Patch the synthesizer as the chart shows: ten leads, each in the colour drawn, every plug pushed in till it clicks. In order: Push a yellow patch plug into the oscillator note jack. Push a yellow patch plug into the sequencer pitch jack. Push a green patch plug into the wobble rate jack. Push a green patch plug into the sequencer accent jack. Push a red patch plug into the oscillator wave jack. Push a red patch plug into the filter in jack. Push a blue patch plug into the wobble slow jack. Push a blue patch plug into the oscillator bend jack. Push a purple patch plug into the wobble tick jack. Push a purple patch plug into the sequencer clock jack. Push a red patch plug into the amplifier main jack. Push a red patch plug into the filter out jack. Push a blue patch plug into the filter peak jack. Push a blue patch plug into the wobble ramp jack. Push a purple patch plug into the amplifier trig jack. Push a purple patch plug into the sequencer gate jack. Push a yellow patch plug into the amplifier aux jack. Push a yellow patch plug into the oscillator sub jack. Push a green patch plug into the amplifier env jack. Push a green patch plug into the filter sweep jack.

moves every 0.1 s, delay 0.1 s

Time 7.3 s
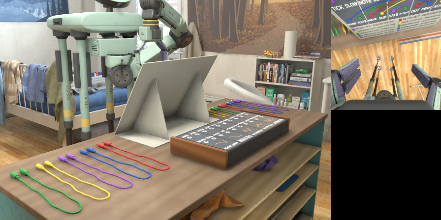C513 R485530592500600500421500438120e519504668

hold
R500497500
R500491500e500491500
R500484500e500483500
R500480500e501479501
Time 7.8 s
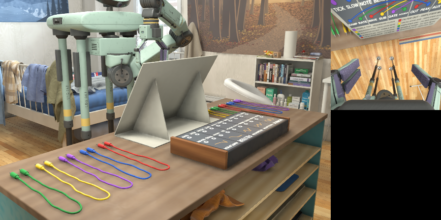C513 R485527592500600500421500438120e519503668

R500485500e500484500
R500493500e500492500
hold
hold
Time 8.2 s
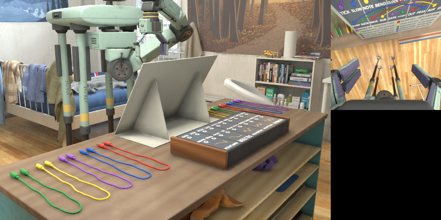C513 R485522592500600500421500438120e519496668

hold
B501498501
B505493505
B510485510
B516477515
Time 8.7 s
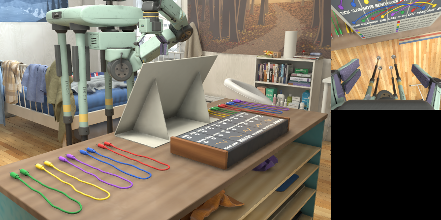C513 R485522591500600500422500438120e519496667

B521470519
B525465523
B527462526
B528460527
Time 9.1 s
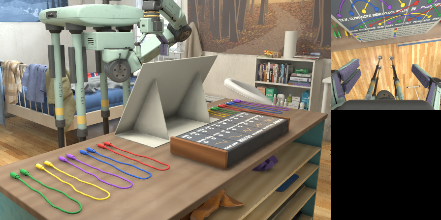C513 R487522582500600500425500434120e516496660

B528460527
B527461526
B525464524
B522468521
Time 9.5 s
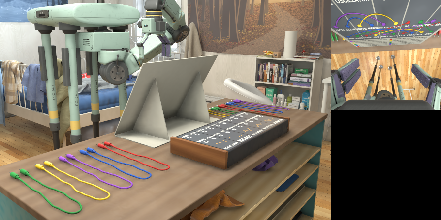C513 R489522569500600500430500428120e513496649

B518475517
B513482512
B507490507
hold
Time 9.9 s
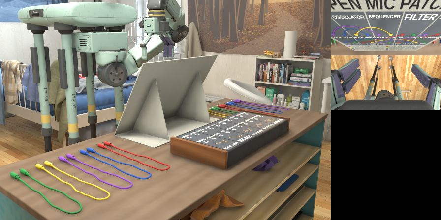C513 R492522560500600500434500425120e512496641

hold
hold
hold
hold
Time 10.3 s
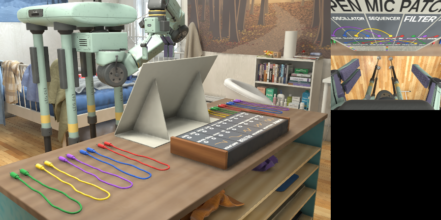C513 R492522560500600500434500425120e512496641

R499500499
R497500496499499502500
R493499491496498505500e501501499
R487497484493497509500e501501499
R481494477491495513500e501500498
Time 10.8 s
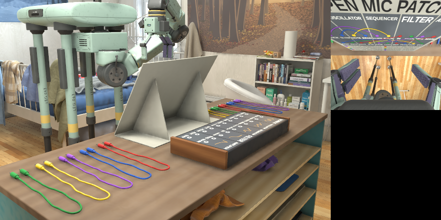C513 R491522558497600498435496424120e512496640

R476490469488493517500e502501496
R473484463486491521500e503502496
R469475458485489526500e504502495
R469466454484486530500e504502494
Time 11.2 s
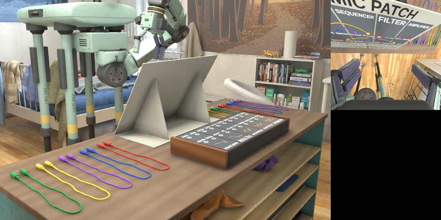C513 R482518546476595482446471421120e512496639

R471456450484484534500e504503494
R477444448484482537500e505504494
R485433447484479541500e505504493
R497425449486478544500e505505494
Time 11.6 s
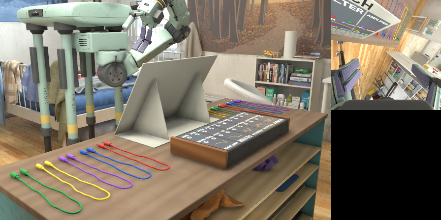C513 R470501527445570455485439423120e514496635

R511420451487477547500e505505493
R526418454489477548500e505505493
R541421459490478548500e505505493
R554427465491478548500e505505493
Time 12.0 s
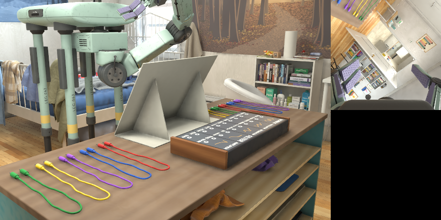C513 R473470506434521427548438438120e515497632

R564437471493479547500e505505494
R572446477494480546500e505505494
R576458482494481544500e505505493
R574471487495483539500
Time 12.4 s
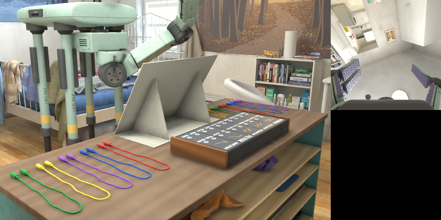C513 R497443494459478411591481463120e517497629

R572480491496484537500
R565488495496486532500
R553495498497489527500
R543499500498491521500
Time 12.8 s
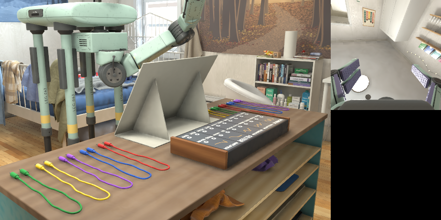C513 R525434490495461408594528483120e518499626

R531501501499493516500
R520501501499495510500
R509501500
hold
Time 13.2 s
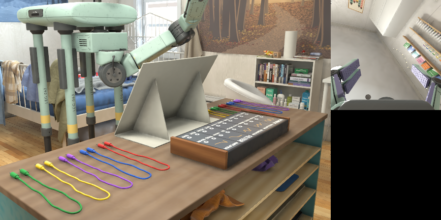C513 R539434490513460409587549491120e518498626

hold
hold
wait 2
R501498501500500501500
R505495502498500505500
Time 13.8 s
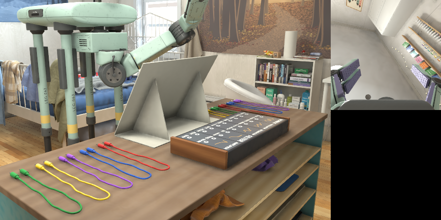C513 R540434490514460409586550491120e518499625

R510490504496499510500
R516484505494499517500e503502493
R522479508492499523500e502501491
R527478511491499530500e503501489
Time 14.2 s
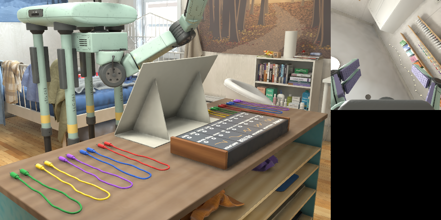C513 R544429491522458412576563488120e519499624

R533480513489499536500e503502488
R535485514488501542500e504503485
R536493514487502548500e503503484
R533503512488504552500e503502483
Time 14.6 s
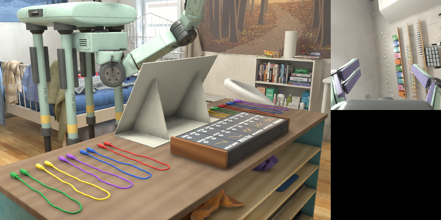C513 R558422497543462418534591476120e519499619

R527513509489505556500
R517524505490507559500
R503533501493509561500
R490542497497511562500
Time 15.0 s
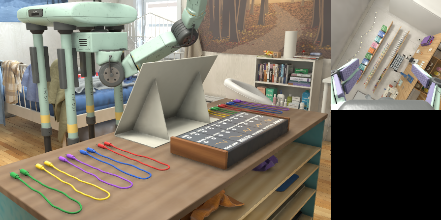C513 R567429500555492417456582463120e520500612

R478551495504511559500
R475569495515509552500
R483596500528504541500e500500487
R500615510538499527500e499499497
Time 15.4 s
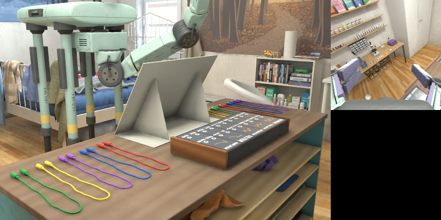C513 R559453498532538413406527477120e521501604

R513615524541496517500e499498503
R515605536540495513500e499498504
R512588542536495512500e499498503
R509576546533495512500e499498503
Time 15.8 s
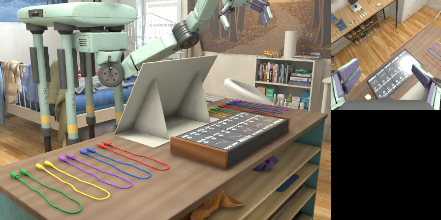C513 R563498508520583448402513482120e521501606

R507562547528495512500e500499503
R504551545525496511500e500500503
R501540540521496510500e500500501
R500530533517497508500e500499501
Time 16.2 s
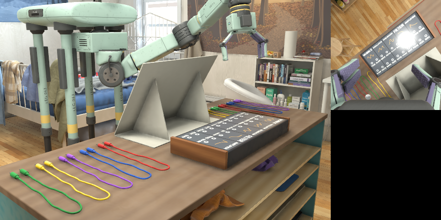C513 R565522527508598484402504479120e521501608

R500520525512497506500
R500512516508498504500
R500506508504499502500
hold
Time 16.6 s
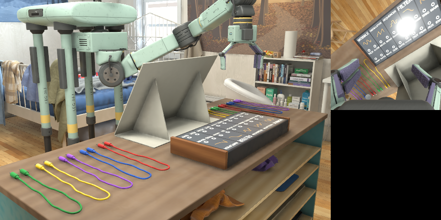C513 R565530536500600499403500476120e522502609

hold
hold
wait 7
R504502508500498500460
R510504518500496500460e499500513
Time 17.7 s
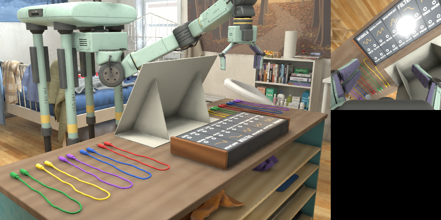C513 R565530536500600500403500476120e522502609

R517507531500494500460e499501521
R523509541500492500460e500503526
R527511549500490501460e500506530
R528512554500488501460e499507532
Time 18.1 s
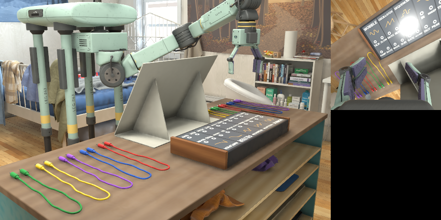C513 R573533550500600500406500467092e522503616

R523515558500487500460e496507538
R514518560500486500460
R497522558500486501460
R482523553500486501460e482509557
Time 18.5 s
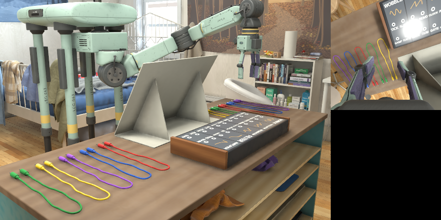C513 R580540574499600499414499450055e520506632

R467524546500486501467e474506559
R457524540499487502500e470507557
R451526534499488502500e467509553
R451528530499488502500e466511548
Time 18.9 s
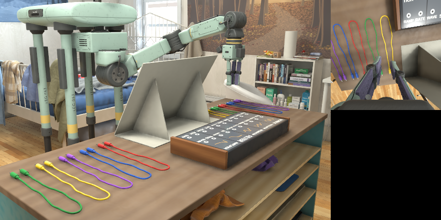C513 R566550592499600498425498434019e511510656

R458532520499491502500e473513536
R468536511500494502500e482515525
R480534502500497502500e493514513
R489526498500498502500
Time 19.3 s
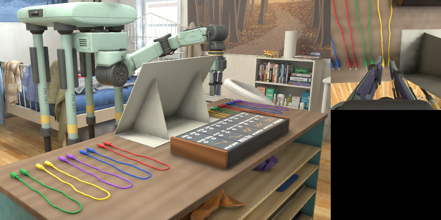C513 R551563599498600497433497426017e499515672

R496513497
hold
hold
hold
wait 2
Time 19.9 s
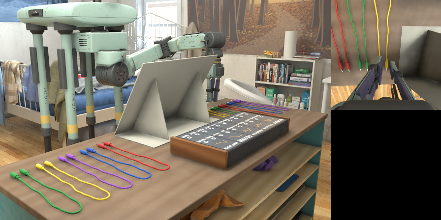C513 R549568599497600497434496425018e499518673

hold
R496506503499500499500
R493513506497500499500
R490519507497500499500
R491522505497500499500
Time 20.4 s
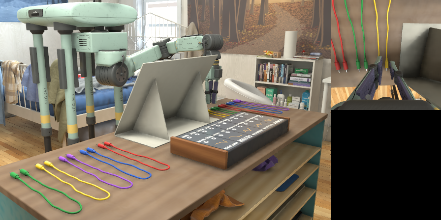C513 R547572600498600495434494425018e497520676

R494521502e493511509
R498519501e497506504
R499511500e499503502
hold
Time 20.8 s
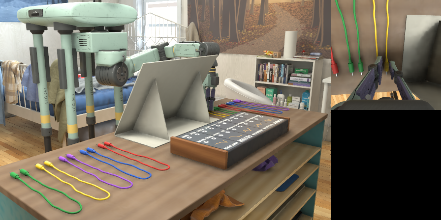C513 R545580601498600493434493425017e494524679

R500502500
hold
hold
hold
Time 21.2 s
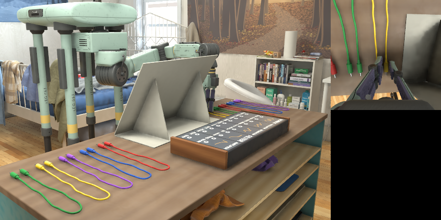C513 R545580601498600493434494425017e495525679

R501502501
R501503500
R500504500
R500504500
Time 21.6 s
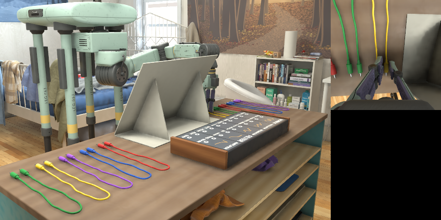C513 R545580601498600493434493425017e495525679

R500504501
R500503500
R500503500
R500500500
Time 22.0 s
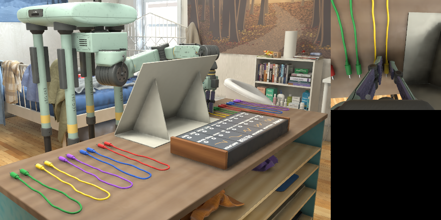C513 R545582601498600493434494425017e495526679

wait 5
R500500500499499500500
R500500499499499500492
R501500500
hold
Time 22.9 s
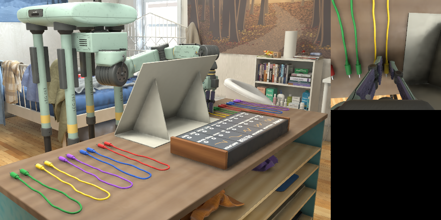C513 R545582601498600492435493425017e494526680

hold
hold
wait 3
R500498500
R500489501
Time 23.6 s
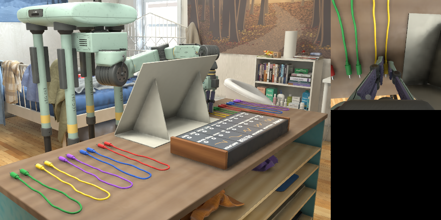C513 R545582601498600492435493425011e494526680

R501476502500498500500
R502459506502491499500e494476498
R506448508503482498500e492464494
R516442507504472497500e496457487
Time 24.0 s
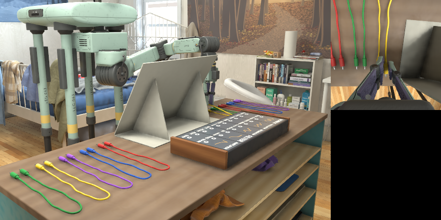C513 R546570603500600494441495419011e493522679

R528447501503466497500e506463479
R545461490502463497500e525480469
R557477480501462496500e536489460
R563488470501462496500e545499452
